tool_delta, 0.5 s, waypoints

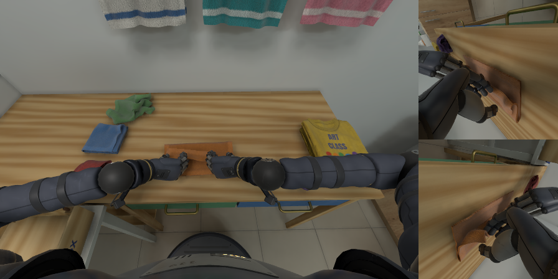R 48 524 298, -1 53 85, -89 38 -25, 26, tips 15 26 124, 21 67 125, 4 68 125, -13 68 122, -28 70 109. L -126 525 291, -1 53 85, -90 -38 23, 27, tips 15 -26 124, 21 -67 125, 4 -67 125, -13 -68 122, -28 -70 109. Base. Head 0 54. Camera 1355, 0 81 58, 100 0 0

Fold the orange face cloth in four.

R474486491490524512499t500500500m500500500r500500500l500500500 L476515491510524488499t500500500i500500500m500499500r500500500l500500500
